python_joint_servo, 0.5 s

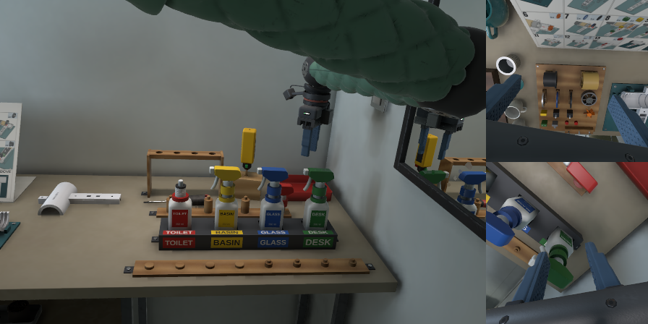R joints 52 63 -60 84 74 -84 -47, 787 -587 1044, -1 1 -100, 91 -42 -1, 46. L joints 35 66 -37 99 71 -94 22, 716 568 1108, 0 0 -100, 0 -100 0, 110. Torso joints 930. Base. Camera -258 -466 1383, 93 5 -35, 7 -100 7
right.servo_j([0.902, 1.095, -1.046, 1.475, 1.297, -1.458, -0.823])
right.gripper.move(0.046)
left.servo_j([0.612, 1.148, -0.638, 1.725, 1.234, -1.635, 0.391])
left.gripper.move(0.110)
torso.move(0.930)
base.move(0.000, 0.000, 0.000)

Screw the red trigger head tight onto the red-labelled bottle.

right.servo_j([0.941, 0.899, -1.104, 1.255, 1.223, -1.405, -1.234])
left.servo_j([0.609, 1.154, -0.636, 1.732, 1.237, -1.632, 0.394])
base.move(0.000, 0.000, -0.001)
